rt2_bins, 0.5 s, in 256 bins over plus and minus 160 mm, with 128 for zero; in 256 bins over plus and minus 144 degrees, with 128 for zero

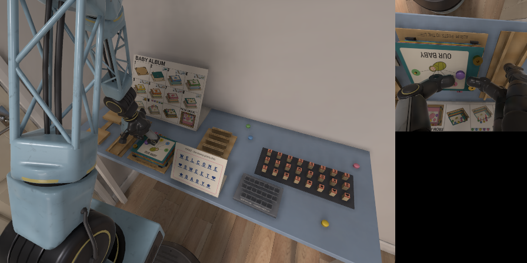R 521 169 859, 18 1 -98, 9 100 2, 23, tips 0 -25 158, 30 101 173, 0 21 160, -30 101 173. Base. Camera 51 -281 1540, 63 26 -73, 34 -94 -4

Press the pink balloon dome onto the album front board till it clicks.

0 142 77 145 128 128 128 204 128 128 128 128 138 120 128 129 128 128 138 120 128 128 128
